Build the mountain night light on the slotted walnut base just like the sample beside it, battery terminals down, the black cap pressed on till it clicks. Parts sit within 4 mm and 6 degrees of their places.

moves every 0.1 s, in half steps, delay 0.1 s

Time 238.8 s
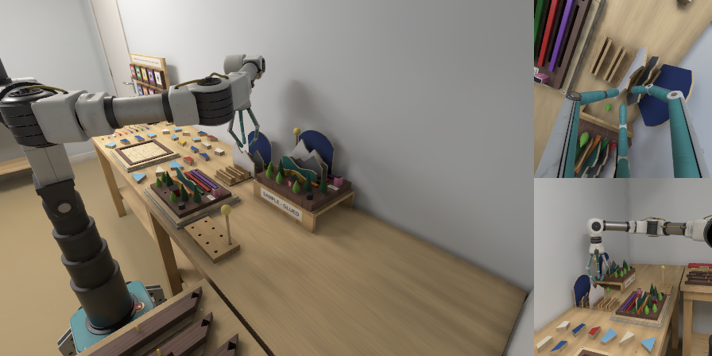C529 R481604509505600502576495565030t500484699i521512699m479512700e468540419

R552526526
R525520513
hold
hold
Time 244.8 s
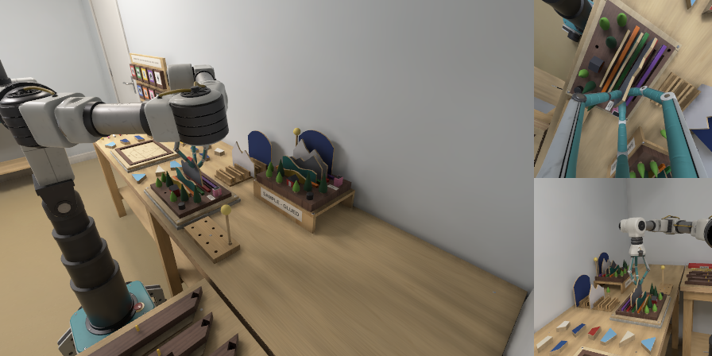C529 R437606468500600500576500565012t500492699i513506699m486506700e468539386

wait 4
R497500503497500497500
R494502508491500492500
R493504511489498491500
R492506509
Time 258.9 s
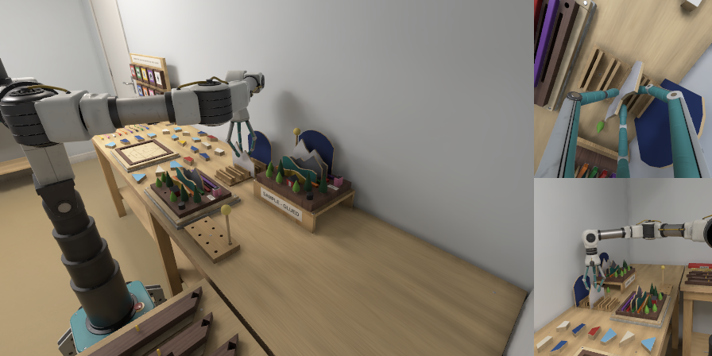C529 R474617515500600500576500565030t500485700i521512699m479513700e466543427

Rt500508499i495497501m506496500
Rt500507499i496497500m504498500
Rm504497500
Rt500508498i496497499m506496499
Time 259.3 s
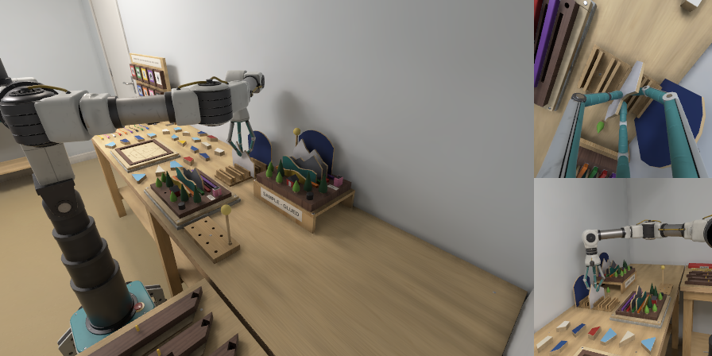C529 R474617515500600500576500565016t500494698i516510700m485510700e466543427

Ri494495498m507494498
Ri494493498m507492497
Ri494492498m505491497
Ri495491498m503490497
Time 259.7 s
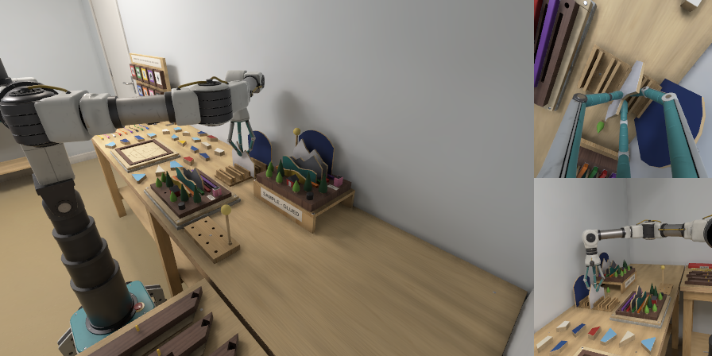C529 R474617515500600500576500565012t500494699i513509700m488509700e466543427

hold
hold
R498478501
R495456497
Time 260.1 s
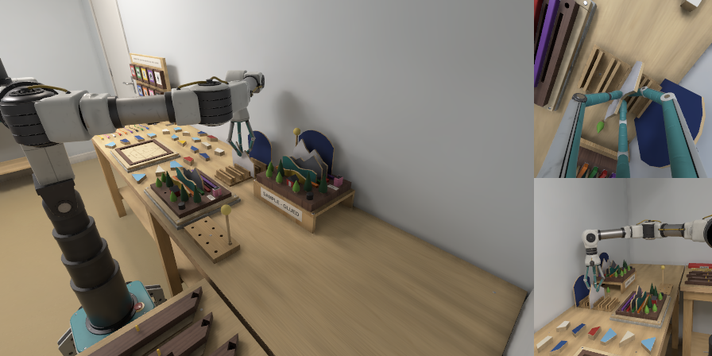C529 R474617515500600500576500565011t500493699i512507700m488507699e466543427

R482430489
R464418472
R436420449
R415434428
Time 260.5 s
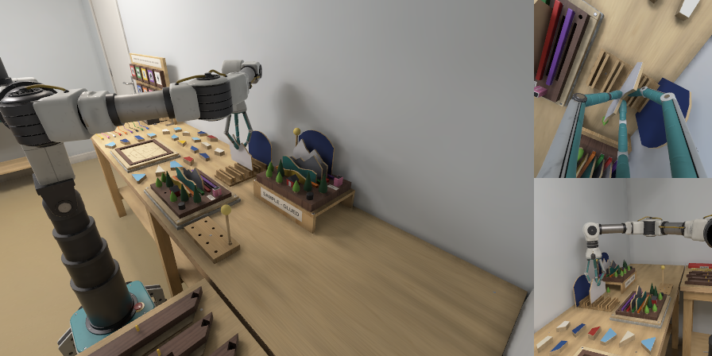C529 R471606513500600500576500565011t500493699i512507700m488507699e466539425

R396454415
R390472409e511490421
R386488406e508496426
R387500408e506500431
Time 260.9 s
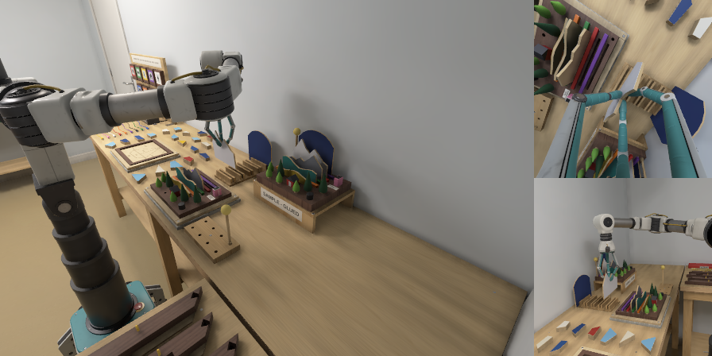C529 R454599499501600500576499565011t500493699i512507700m488507699e468535413

R395510413e504508440
R408514426e502508453
R433524448
R459532469
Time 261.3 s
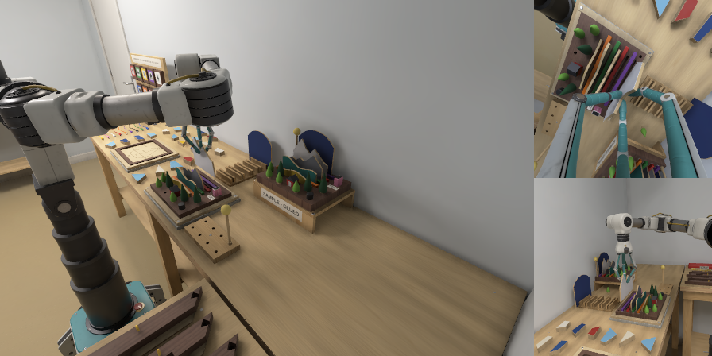C529 R438601484501600500576499565011t500493699i512507700m488507699e469535403

R481526487
R492514496
R496502499
hold
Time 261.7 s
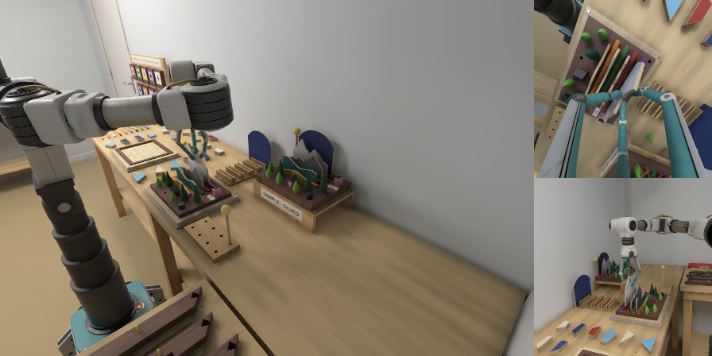C529 R434605481500600500576500565011t500493699i512507700m488507699e469537401

hold
hold
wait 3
R502504493511498507500
R507508487519494515500
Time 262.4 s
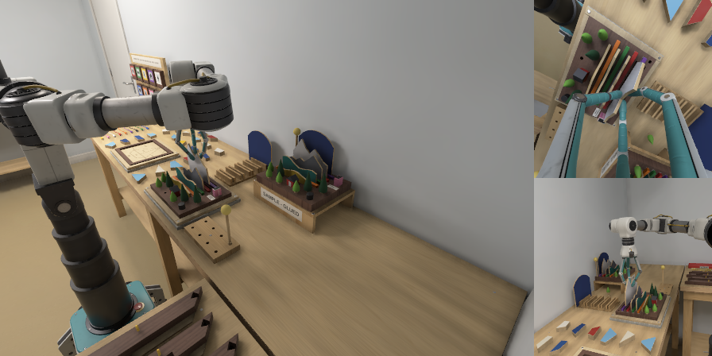C529 R434605481500600500576500565011t500493699i512507700m488507699e469537401

R508510487519494515500
R505508490
hold
hold
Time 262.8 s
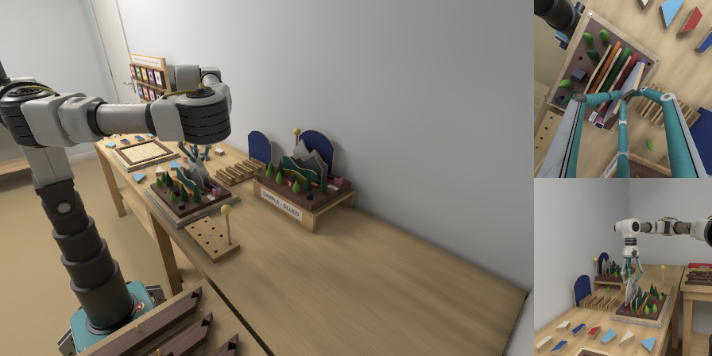C529 R435607480492599509574500567011t500493699i512507700m488507699e469541391

hold
hold
R496498501
hold
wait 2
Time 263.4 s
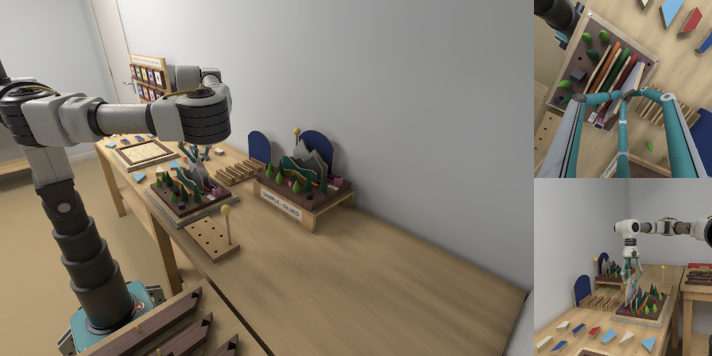C529 R435607480492599509574500567011t500493699i512507700m488507699e469541391

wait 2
R496502499
R496504499
R496506501
R499506503
hold
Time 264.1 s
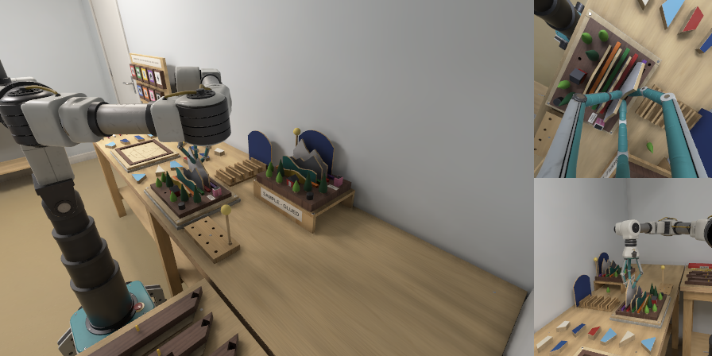C529 R435608480492599509574500567011t500493699i512507700m488507699e469541391

R498502501
R495500497
R494500495
R497502497497500499500
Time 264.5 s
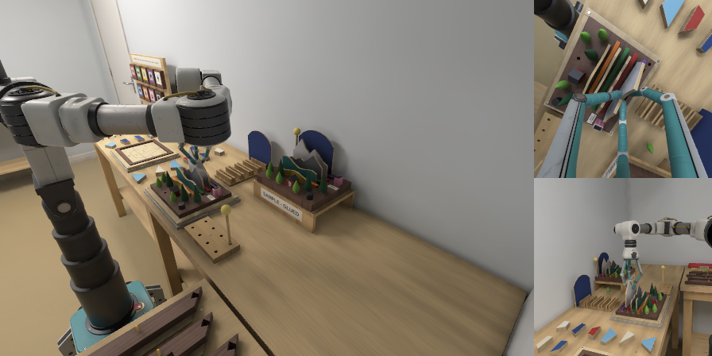C529 R435609480492599509574500567011t500493699i512507700m488507699e469542391

R498504501494500495500
R495506506494500494500
R492506509491502492500
R491506511490502495500
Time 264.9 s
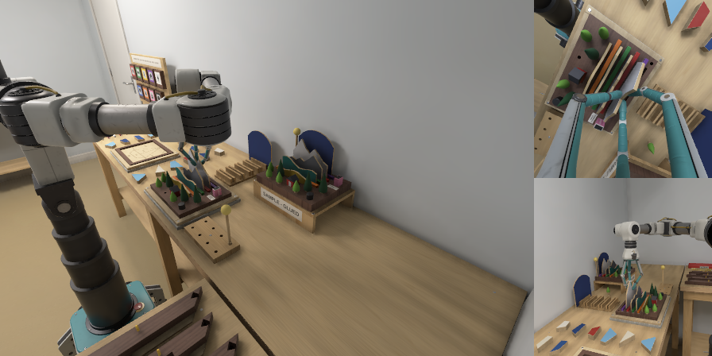C529 R435610480494600507574500567011t500493699i512507700m488507699e469542392

R493506513491500497500
R497508511492500502500
R500510506495500504500
R501512502497500503500
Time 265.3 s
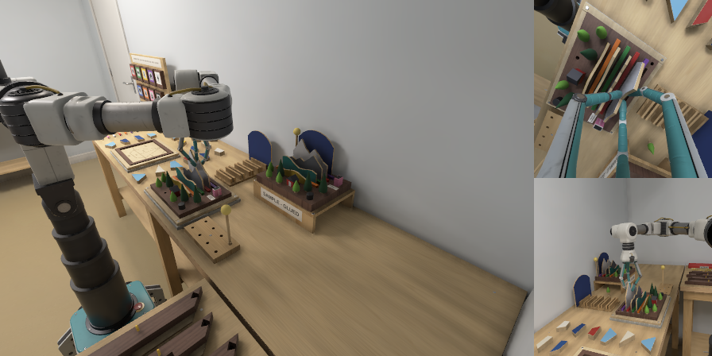C529 R435611482496600501574502567011t500493699i512507700m488507699e469541398

R498512501
hold
hold
R498498501
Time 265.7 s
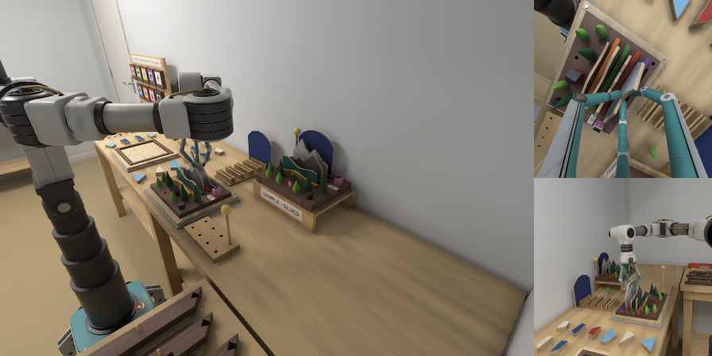C529 R435613482495600500574504567011t500493699i512507700m488507699e469543399

hold
hold
R496498501
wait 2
Rt500498499i504502500m496502500
Rt500497499i505503499m495503499
Rt500497499i504502499m496502499
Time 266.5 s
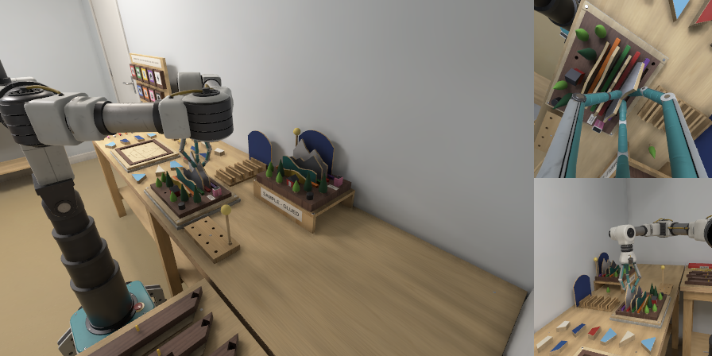C529 R435613482495600500574504567014t500491699i513508699m486507699e469543399

Rt500495499i505503499m495503499
Rt500495501i505503501m495503501
Ri504502501
hold
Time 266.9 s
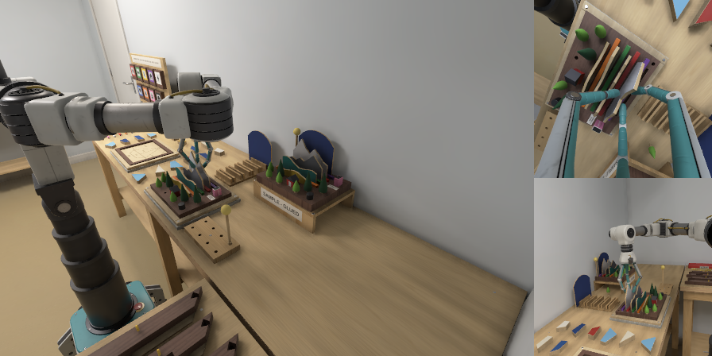C529 R435613482495600500574504567028t500485699i520512699m480511699e469543399

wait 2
R497476499t500492500m501500500
R500452500500502500500
R509422501499510498500
R526412504497522497500
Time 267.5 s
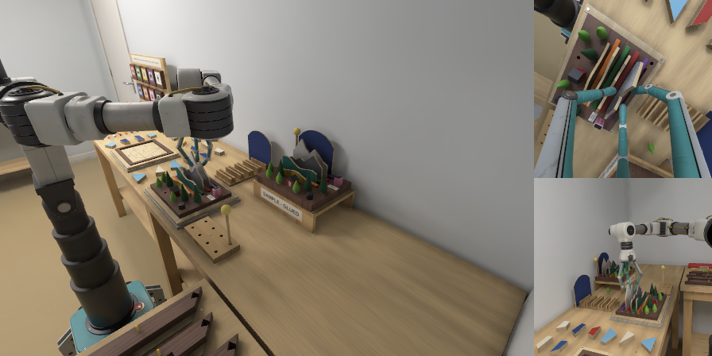C529 R435609482495600500575504567034t500477699i521512699m480512699e469541399

R566434509493548492500
R602472512490572488500
R626514515489590487500
R635538516491594484500e500502508
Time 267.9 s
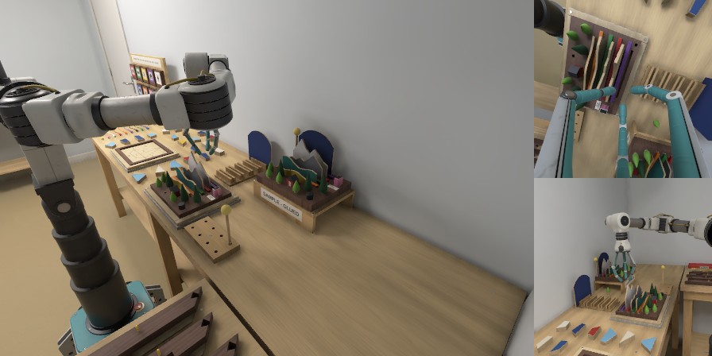C529 R447600483499600497591502542034t500477699i521512699m480512699e469536400

R634550514492596482500e500506515
R634554514495596478500e500508521
R634554514497594476500
R633556515499592475500
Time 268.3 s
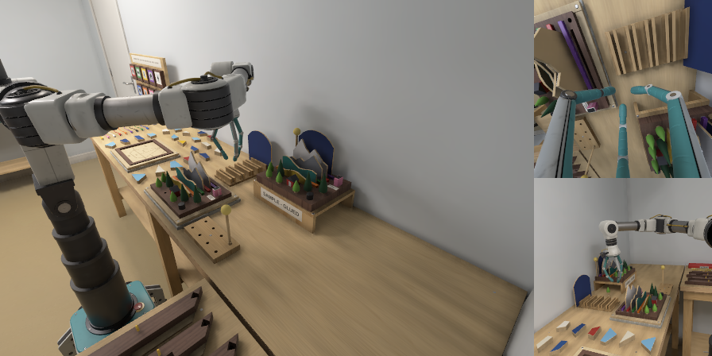C529 R471608486505599491599494487034t500477699i521512699m480512699e469537403

R622552514500586475500
R607546513501576477500
R578540509503556482500
R550538505502538487500
